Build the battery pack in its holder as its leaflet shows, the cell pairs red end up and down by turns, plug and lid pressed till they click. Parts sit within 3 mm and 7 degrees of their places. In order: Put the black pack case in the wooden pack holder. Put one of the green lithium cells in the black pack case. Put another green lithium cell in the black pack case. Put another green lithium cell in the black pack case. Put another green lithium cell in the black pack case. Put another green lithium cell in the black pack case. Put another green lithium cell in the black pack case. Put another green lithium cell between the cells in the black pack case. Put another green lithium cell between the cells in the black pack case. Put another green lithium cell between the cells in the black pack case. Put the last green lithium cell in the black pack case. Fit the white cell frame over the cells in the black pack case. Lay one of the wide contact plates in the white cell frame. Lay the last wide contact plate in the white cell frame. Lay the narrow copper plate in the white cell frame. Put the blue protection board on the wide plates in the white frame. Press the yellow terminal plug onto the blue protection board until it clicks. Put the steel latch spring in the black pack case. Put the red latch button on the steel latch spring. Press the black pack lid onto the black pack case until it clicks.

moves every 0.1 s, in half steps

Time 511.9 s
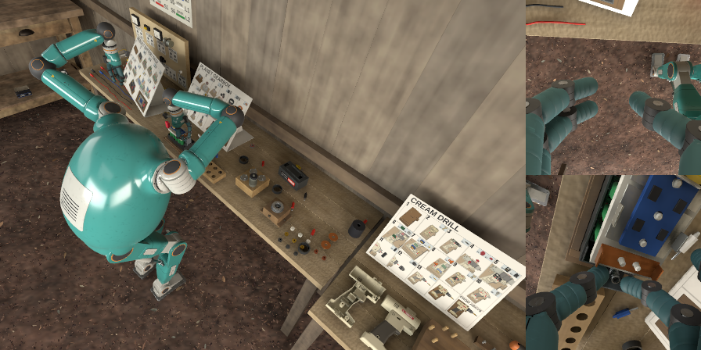C547 R432747532518598507528488595039t500487646i512574647m488513646e490687497 L345711582500600500573500432027t500523645i512479646m488479647e291680538

R500462500
R500458500
R500466500
R500480502
hold
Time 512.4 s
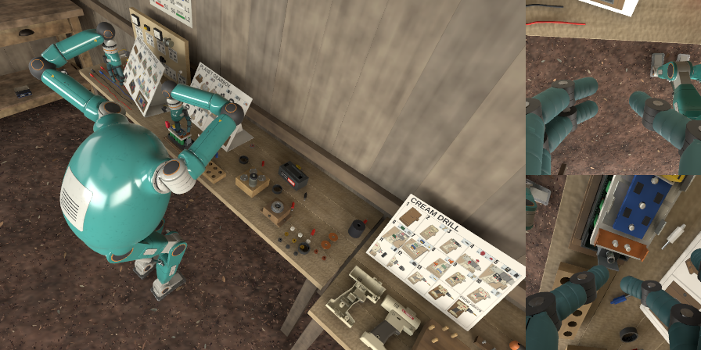C547 R432738533518598507528488595039t500487646i512574647m488513646e489683496 L345711582500600500573500432027t500523645i512479646m488479647e291680538

hold
hold
R503478495 L522512497500484500500
R507452491 L546524494500468500500
R512428486500500502500e507458475 L570534492500452500500
R516412484499500504500 L585542490500440500500
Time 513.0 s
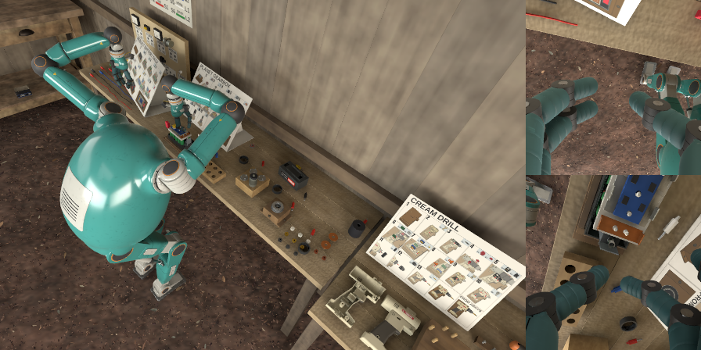C547 R434729531518598507528488595039t500487646i512574647m488513646e490678493 L354716581500600500586501449027t500523645i512479646m488479647e294678542

R522406481e510442456 L591548489500436500500
R531412475498502502500e513440448 L591550489500434500500
R551438463499502504500e536466440 L593548489500434498500
R572468454499500504500e560496435 L593548489502432498500
R586490448496500503500e567508428 L594550491502432500500
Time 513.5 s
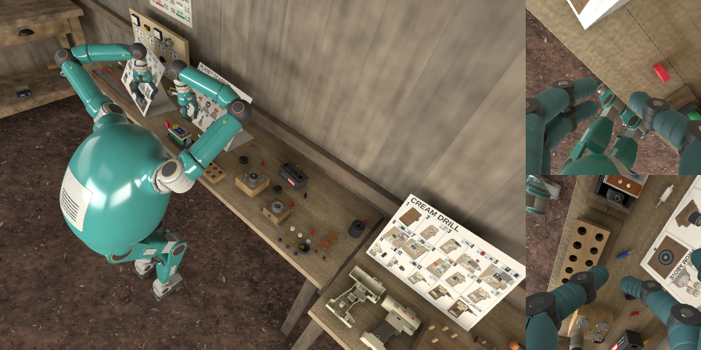C547 R445710522514599506528490595039t500487646i512574647m488513646e499667478 L380729578500600500600500509027t500523645i512479646m488479647e308682564

R588498447496500503500e563500413 L588554492500432500500
R585500444498500502500e557502405 L568570493500432500500
R580500438498500502500e554514408 L546580494500436500500
R578500435498500502500e548522409 L526570496500454498500
R576500435498500502500e541524403 L512552498502476498500
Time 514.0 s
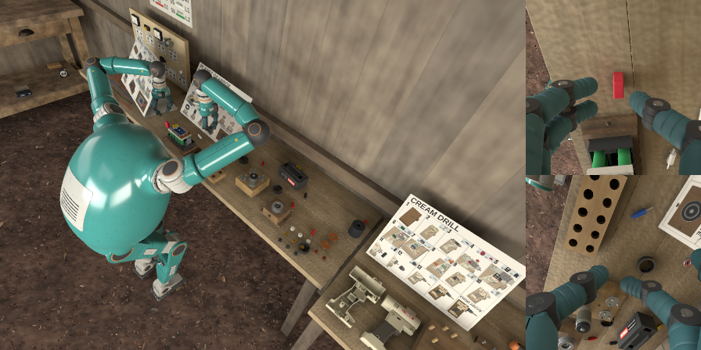C547 R469710505511599505528492596039t500487646i512574647m488513646e515670452 L396748576500600499579501561027t500523645i512479646m488479647e323699582

R575500433496500503500 L504528499502490500500
R575500431496500503500 L500508500
R575500433499500504500
R575500433
R575498433498500502500
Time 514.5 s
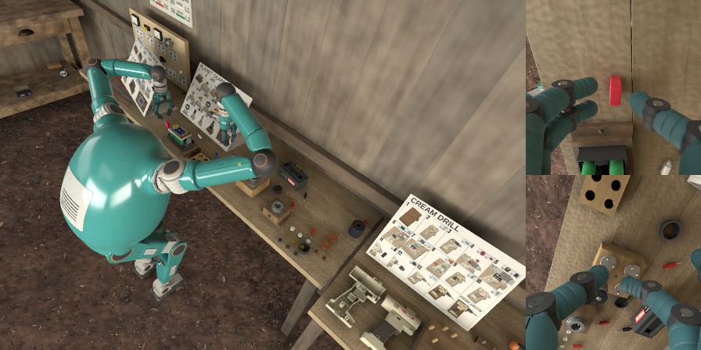C547 R489710486508600504528494596039t500487646i512574647m488513646e521679424 L397751576500600500576500565027t500523645i512479646m488479647e323700582

R575500431
R575500431498500502500
R573500429496500503500
R562498423498500502500
R549498414498500502500
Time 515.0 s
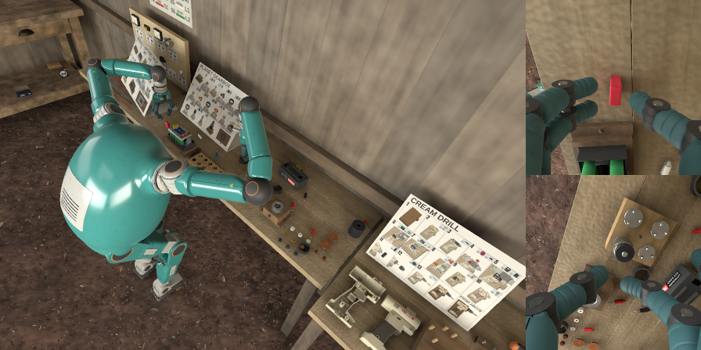C547 R509710466505600502528496596039t500487646i512574647m488513646e516685398 L397751576500600500576500564027t500523645i512479646m488479647e323700582

R533500406498500502500
R521500402498500502500
R516500399
R516500401498500502500e429508423
R515500403496500503500e424498434
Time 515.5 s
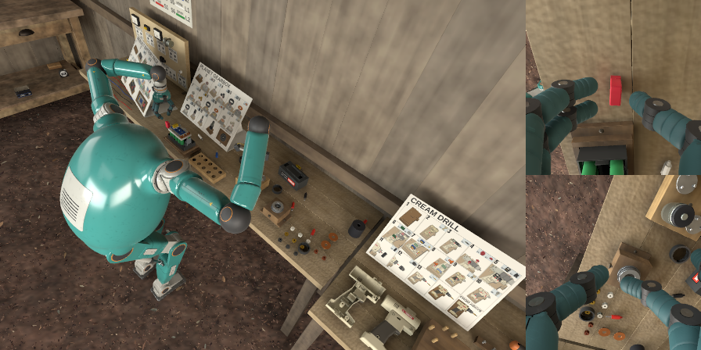C547 R516710439502600502528498596039t500487646i512574647m488513646e499688375 L397751576500600500576500564027t500523645i512479646m488479647e323700582

R514502409496502503500e424494444
R513510432e436492460
R510516456498500502500e452490474
R505512479e474490489
hold
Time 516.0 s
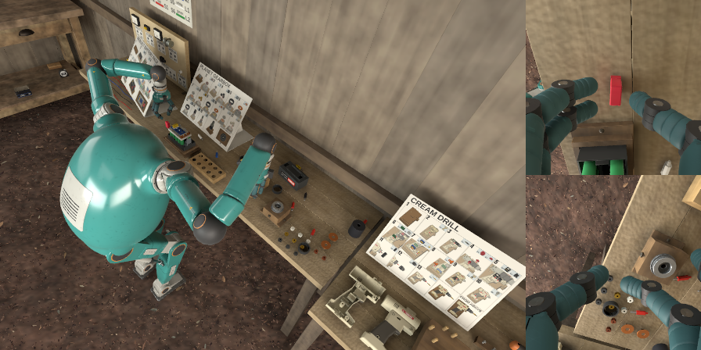C547 R518712423500600500529500596039t500487646i512574647m488513646e483686365 L397751576500600500576500564027t500523645i512479646m488479647e323700582

hold
hold
L511516492
L520530485500502500500
L516534488
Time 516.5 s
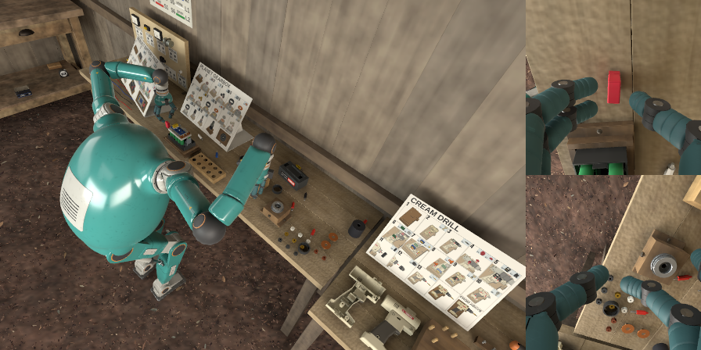C547 R518712423500600500529500596039t500487646i512574647m488513646e483686365 L399756574500600500577500564027t500523645i512479646m488479647e325703584

L507532495
L502530498
L500526500
L500516500
Le498492498
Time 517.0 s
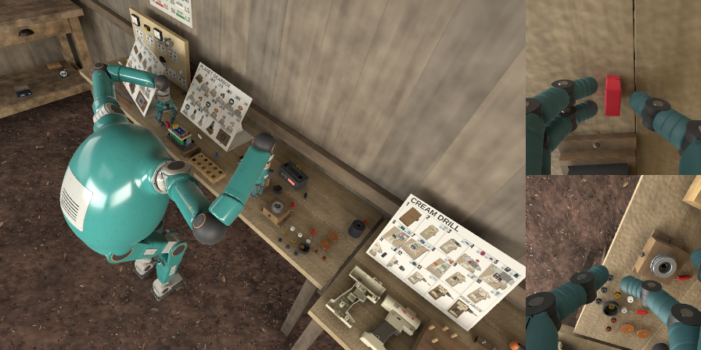C547 R518712423500600500529500596039t500487646i512574647m488513646e483686365 L400762574500600500577500564027t500523645i512479646m488479647e326706585

hold
hold
Lt500497501i500504500m500504500
Lt500496501m500505500
Lt500496500i500504500m500505500
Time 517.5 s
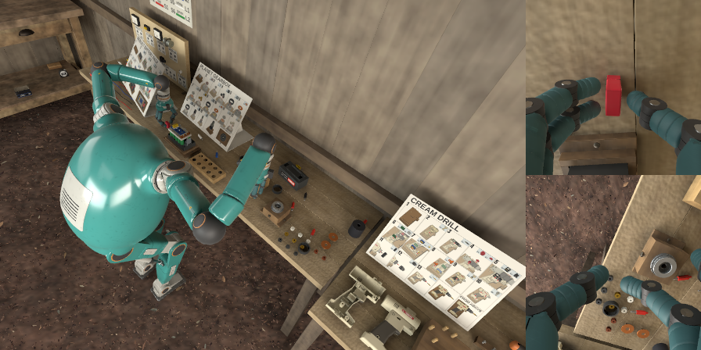C547 R518712423500600500529500596039t500487646i512574647m488513646e483686365 L400762574500600500577500564021t500520646i512482646m488482647e326705585

Lt500495500i500505500m500505500
Lt500494500m500505500
Li500505500m500505500
Lt500495500i500505500m500505500
Lt500499500i500502500m500501500
Lt500492497i500504498m500506498
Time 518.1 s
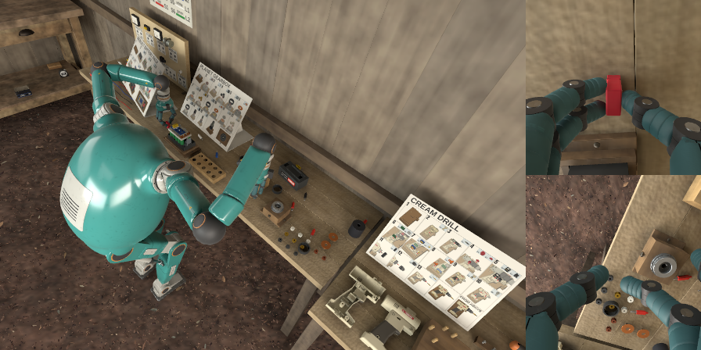C547 R518712423500600500529500596039t500487646i512574647m488513646e483686365 L400762574500600500577500564011t500515646i512487647m488487647e326705584

Lt500485493i500510496m500511495
L500496500t500480490i500514494m500515493
L502478500i500514494
L502456498500506500500i500515494m500516493
L507432493500524500500
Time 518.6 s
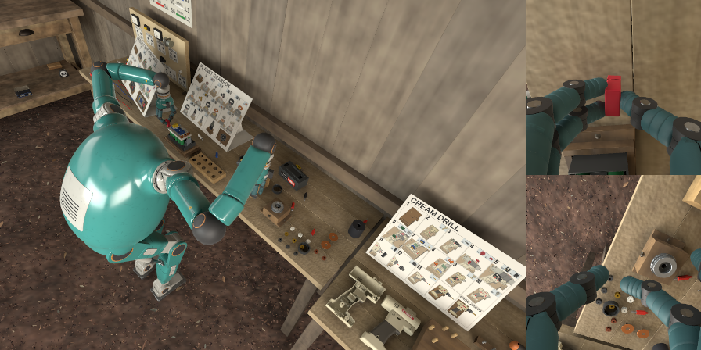C547 R518712423500600500529500596039t500487646i512574647m488513646e483686365 L400757573500600500578500562008t500512645i512487646m488488647e327703584

L512416488500542500500
L514410484500550500500
L517410477500552500500
L530426466500556502500e567484519
L543446450500560502500e577466516
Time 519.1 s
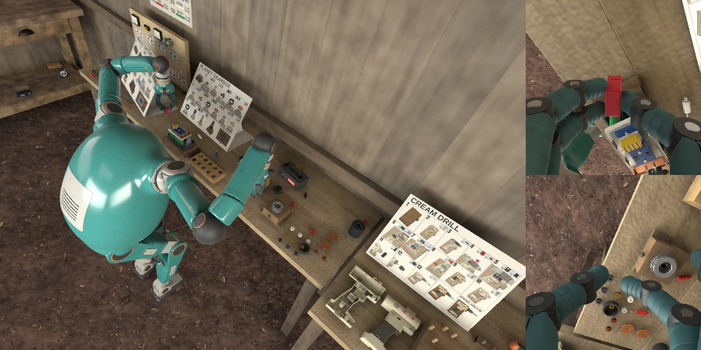C547 R518712423500600500529500596039t500487646i512574647m488513646e483685365 L405734567500600500598500521007t500512645i512487646m488488647e338700588

L556472436500558500500e582462511
L561492429500554500500e586468508
L562500427500552500500e593472503
L562500427500550500500e598474496
L562500427500550500500e606486491
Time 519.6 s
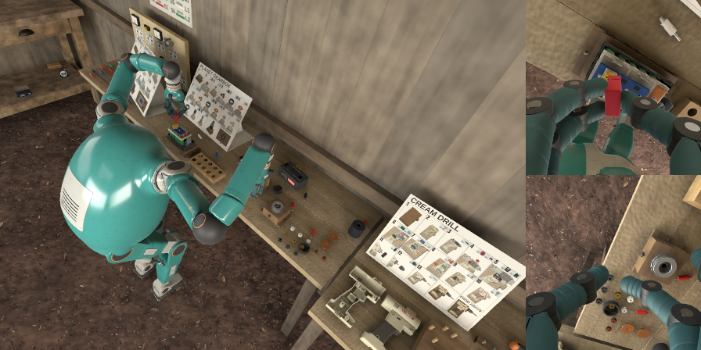C547 R518712423500600500529500596039t500487646i512574647m488513646e484686365 L422730548500600501595500469007t500512645i512487646m488488647e364691590

L561502429498550500500e597484484
L554512436498550500500e582484480
L543524448500546500500e567498485
L526534470500532498500e540518494
R500500500 L509536491498514498500
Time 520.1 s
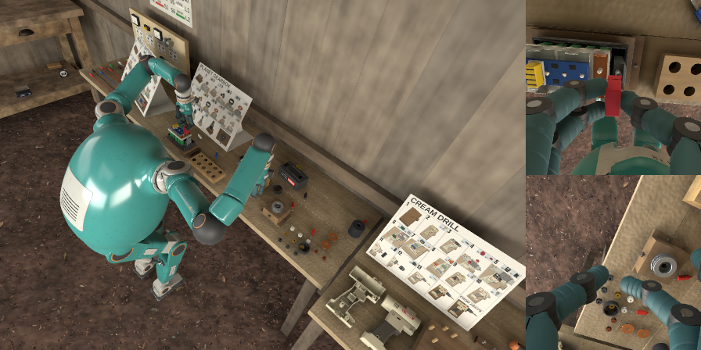C547 R518712423500600500529500596039t500487646i512574647m488513646e483686365 L435735533500600501574501433007t500512645i512487646m488488647e385690586

L500522500498504498500
hold
hold
L500500500
hold
L502502502494502503500
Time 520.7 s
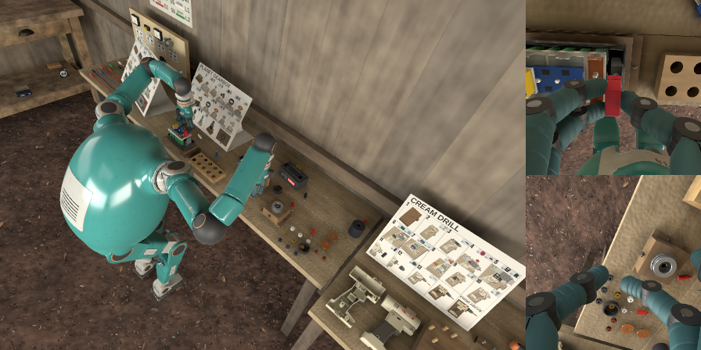C547 R518712423500600500529500596039t500487646i512574647m488513646e484686365 L435738533501600500573499431007t500512645i512487646m488488647e384693586

L505504503489502506500
L505508507483502508500
L505510509477504511500
L506510511473504512500
L508510511473504512500
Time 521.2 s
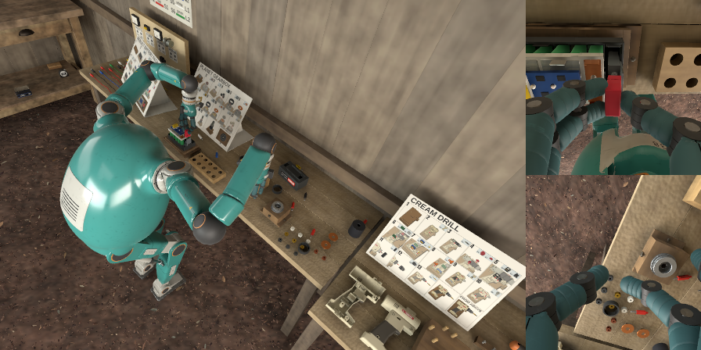C547 R518712423500600500529500596039t500487646i512574647m488513646e484686365 L436740535492598482571493430007t500512645i512487646m488488647e382699588

L505508507481504509500
L503508504489502506500
L502508502494500503500
L500508500
L500508498
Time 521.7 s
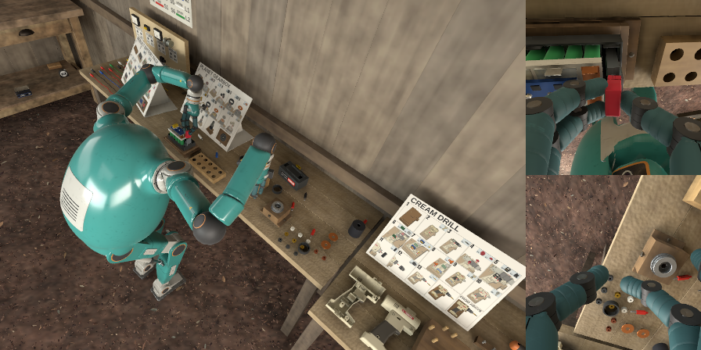C547 R518712423500600500529500596039t500487646i512574647m488513646e484686365 L436742536487595472570489430007t500512645i512487646m488488647e382703589

L500506498500500500500
L499502496
L499500494
hold
L499500496
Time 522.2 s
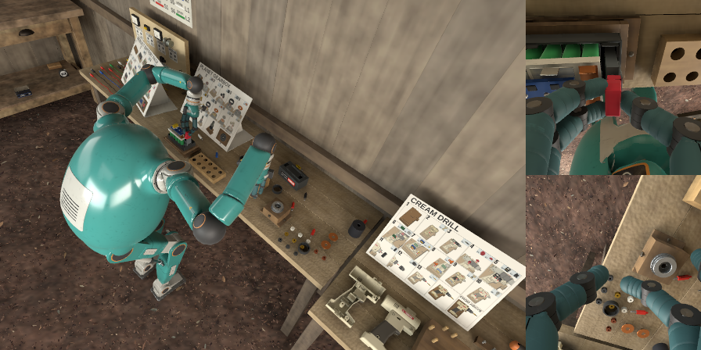C547 R518712423500600500529500596039t500487646i512574647m488513646e484686365 L436743535487595472570489430007t500512645i512487646m488488647e382703589

L499500496502500500500
L500500498504500499500
L500500498
L500500498504500497500
L500500498508500497500
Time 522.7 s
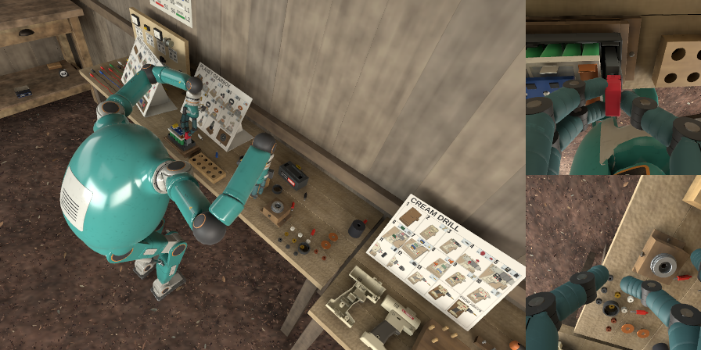C547 R518712423500600500529500596039t500487646i512574647m488513646e484686365 L436743534487596475570491429007t500512645i512487646m488488647e383703589

L499500496512500496500
L499500492517498494500
L499500492525498492500
L497500492525498492500
L497500492521498493500
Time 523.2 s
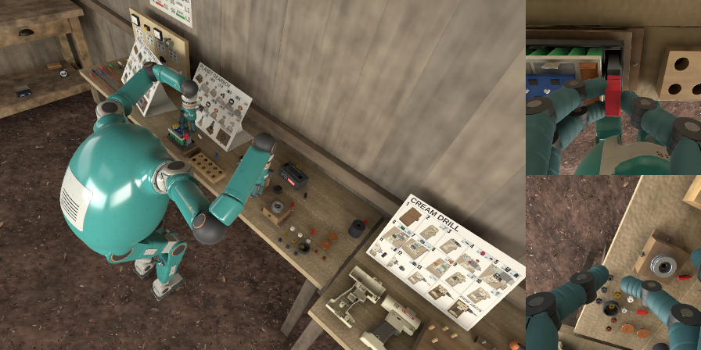C547 R518712423500600500529500596039t500487646i512574647m488513646e484686365 L436743533493599492571500429007t500512645i512487646m488488647e386698587

L499500494515500494500e513478490
L499500496510500497500
hold
L500502500502500500500
hold
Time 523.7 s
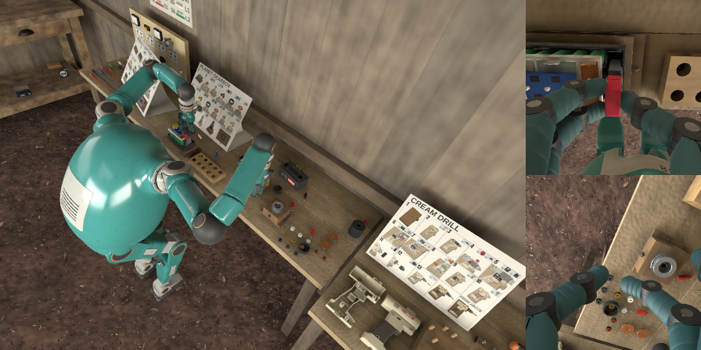C547 R518712423500600500529500596039t500487646i512574647m488513646e483686365 L436743532496600501571504430007t500512645i512487646m488488647e388695586

hold
L500502500
L500504502
L500506502
L500506500
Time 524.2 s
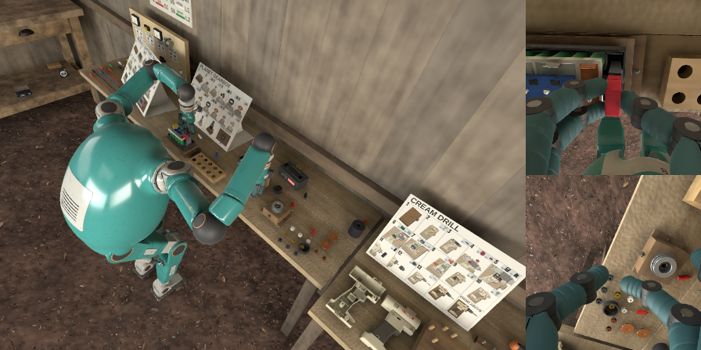C547 R518712423500600500529500596039t500487646i512574647m488513646e483686365 L436744532496600501571504430007t500512645i512487646m488488647e388695586

hold
Lt500483492i500515493
hold
hold
R511506521500504500500t500476499i500464501m500522500 Lt500491497i500508497m500508497
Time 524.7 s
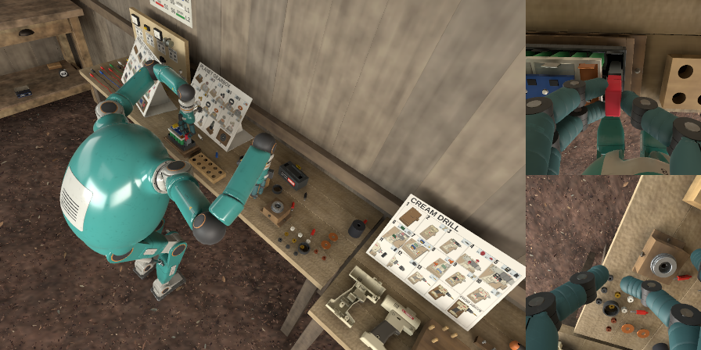C547 R518712423500600500529500596040t500486646i512572647m488514646e483686365 L436744532496600501571504430008t500513645i512488646m488488647e388696586

R522512543500508500500t500468499i500472500m500531500 Lt500499500i500500501m500501500
R531518562500512500500t500467499i500488498m500533500 Lt500501500i500498500m500498500
R539522577500516500500i500502498 Lt500502500i500497500m500497500
R542524585500518500500t500490500i500503499 Lt500503499i500497499m500496499
R542524587502518498500 Lt500505500i500495500m500494500
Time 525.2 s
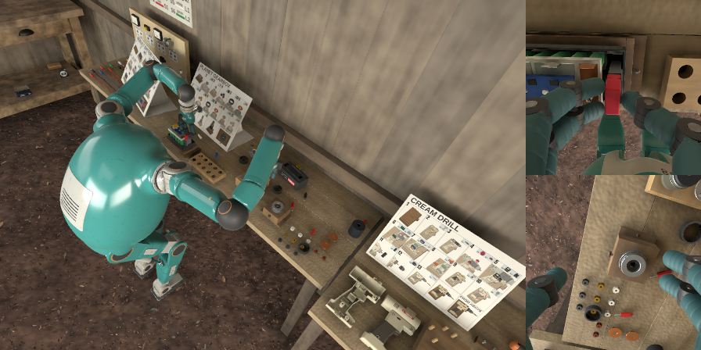C547 R528718443500600499542501591083t500450646i512550647m488550647e499684377 L436744532496600501571504430015t500516645i512484646m488484647e388696586

R542524587502518498500m500501500 Lt500505500i500496500
R542524587500518500500 L500496500m500497500
R545524589500518500500 L500474500
R545524589502516498500 L499450504
R542524587502516498500e546520582 L482434519
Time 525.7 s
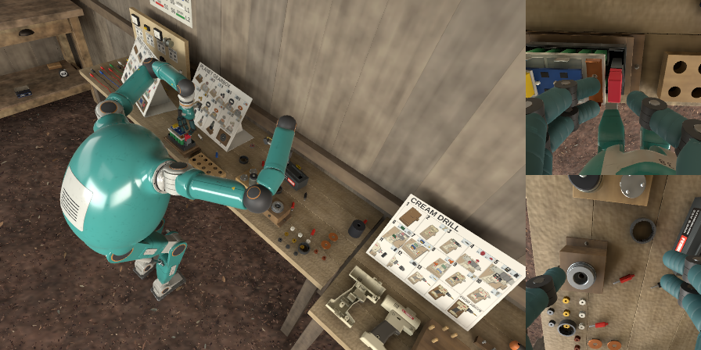C547 R540725467499600500557500582084t500449646i512550647m488550647e517690398 L435737533496600501571504430023t500520646i512481646m488480647e388693585

R542524587500518498500e540520583 L463430536e432446505
R542522587500518498500 L445442556e405454511
R542524587502518498500 L435460570e393484515
R545524589502518498500 L430474576498500500500e387502512
R544522587500516498500 L426480577
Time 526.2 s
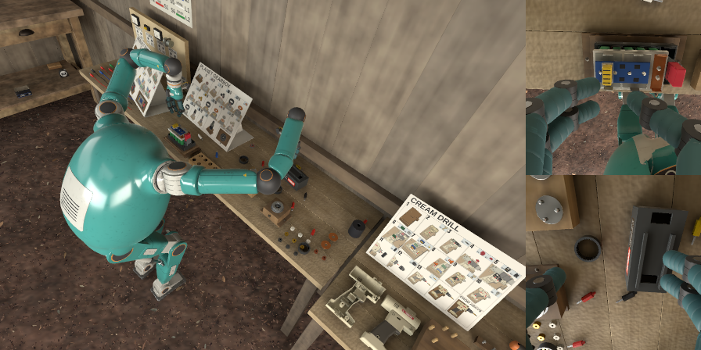C547 R552731492499600500570501571084t500449646i512550647m488550647e526696423 L419724550497600500571502430023t500520646i512481647m488480647e363685588

R542522583500514498500 L424488575500500500500
R539526575502514498500 L421496574500500500500
R527532551502512498500 L421500574
R513534522502508498500 L421500572500500498500
R505520503 L421500572
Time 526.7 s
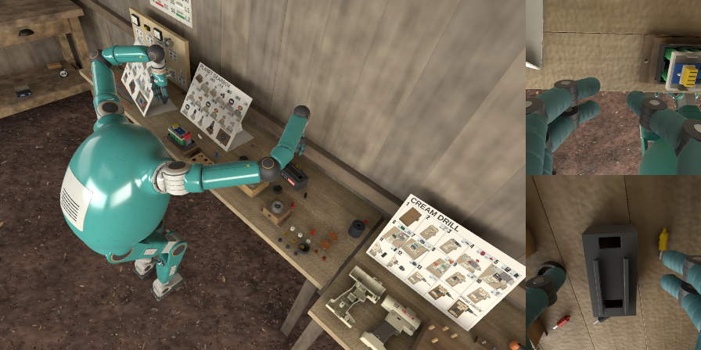C547 R559739506500600500577500563084t500449646i512550647m488550647e527700441 L397723571499600500571501430023t500520646i512481646m488480647e331688583

R500506500 L421498570
L421496559500500500500
L424492547
L427486528
L429482512500500500500
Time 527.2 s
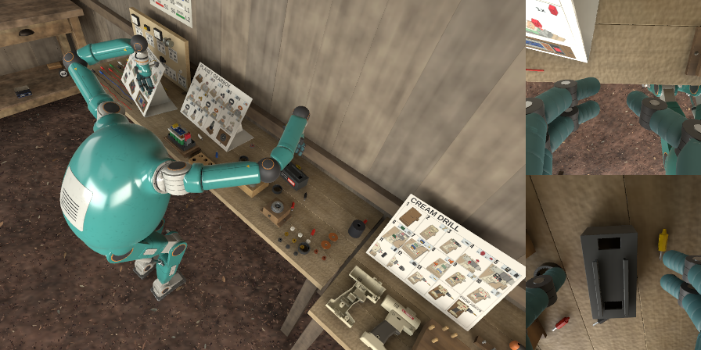C547 R559739506500600500577500563084t500449646i512550647m488550647e527701441 L375721583499600500571501430023t500520646i512481647m488480647e309686568

L431480499
L433480495500500500500
L432478493
L432478493
L433478495500500500500
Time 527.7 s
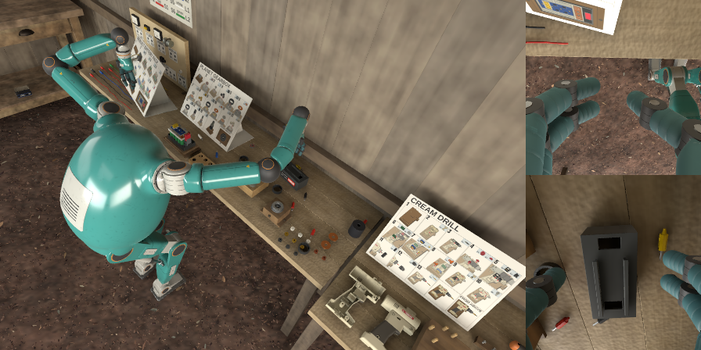C547 R559739506500600500577500564084t500449646i512550647m488550647e527701441 L356715582499600500571501430023t500520646i512481647m488480647e296684552

L435478495
L443480494
L455484496500500500500
L473492498
hold
